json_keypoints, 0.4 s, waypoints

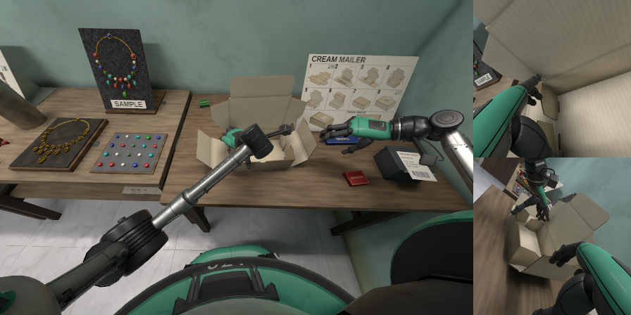R 417 -379 124, 25 29 -93, 41 83 37, 78, tips 16 2 124, 24 93 125, 6 97 125, -10 40 66, -22 39 60. L 464 -64 70, 7 1 -100, -95 -31 -7, 96, tips 19 21 119, 27 -145 96, 5 -119 118, -12 -114 117, -28 -112 97. Base. Head -7 49. Camera 119 -9 525, 57 -8 -82, -12 -99 1
{"right": {"points": [387.7, -413.0, 235.5, 397.2, -419.6, 106.4, 437.7, -338.1, 142.4], "thumb": [15.6, 1.7, 124.4], "index": [23.6, 92.5, 125.3], "middle": [6.1, 96.5, 125.4], "ring": [-9.6, 40.4, 66.0], "little": [-21.5, 38.9, 59.8]}, "left": {"points": [456.0, -65.2, 189.9, 409.5, -82.4, 66.2, 519.4, -46.1, 74.2], "thumb": [19.1, 21.2, 119.4], "index": [26.6, -144.6, 96.0], "middle": [5.0, -118.5, 118.0], "ring": [-12.3, -114.5, 117.2], "little": [-28.4, -112.0, 96.9]}, "base": [0.0, 0.0, 0.000], "head": [-0.117, 0.850]}

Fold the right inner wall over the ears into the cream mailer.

{"right": {"points": [422.6, -420.1, 212.4, 442.1, -404.2, 90.0, 465.8, -346.7, 121.0], "thumb": [14.8, 15.1, 124.4], "index": [23.5, 79.8, 125.4], "middle": [6.1, 76.9, 125.4], "ring": [-9.7, 40.4, 65.5], "little": [-20.6, 38.6, 60.0]}, "left": {"points": [460.3, -63.4, 179.1, 408.5, -81.9, 57.7, 518.5, -45.1, 60.6], "thumb": [21.8, 18.2, 120.7], "index": [27.2, -147.4, 91.6], "middle": [4.0, -104.4, 122.6], "ring": [-12.3, -114.4, 117.6], "little": [-28.0, -111.3, 97.1]}, "head": [-0.118, 0.849]}
